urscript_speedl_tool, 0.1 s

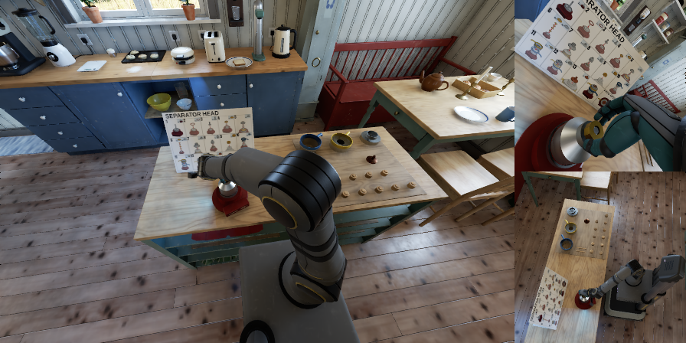R -129 560 412, 0 100 -1, 14 0 99, 34, tips 13 16 105, 20 62 105, 5 62 106. Base. Head -8 52. Camera 725, 0 79 62, 100 0 0

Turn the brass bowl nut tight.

speedl(in_tool([0.000, 0.000, 0.000, 0.00, -0.02, -1.49]), a=5)
rq_move(148)
set_thumb([0.000, 0.000, 0.000])
set_index([0.000, 0.000, 0.000])
set_middle([0.000, 0.000, 0.000])
set_base([0.000, 0.000, 0.00])
set_head([0.00, 0.00])
